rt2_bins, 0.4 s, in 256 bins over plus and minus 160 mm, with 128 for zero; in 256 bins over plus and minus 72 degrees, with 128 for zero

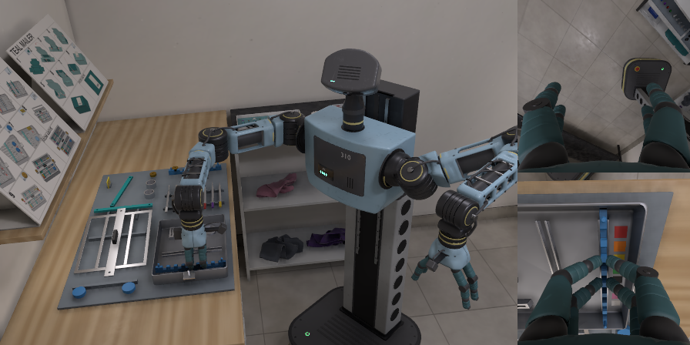R 571 -128 40, 2 -2 -100, 61 79 0, 2, tips 19 -9 130, 19 9 131, -19 10 131, -19 -8 130. L 252 441 110, 0 0 -100, 0 -100 0, 112, tips 19 66 131, 19 -66 131, -19 -66 131, -19 66 131. Base. Camera 1131 837 980, -55 -66 -51, -74 67 -6

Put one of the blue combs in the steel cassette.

0 129 128 125 129 129 128 255 128 128 128 128 128 128 128 128 128 128 128 128 128 128 128 128 128 128 0 128 128 128 128 128 128 128 128 128 128 128 128 128 128 128
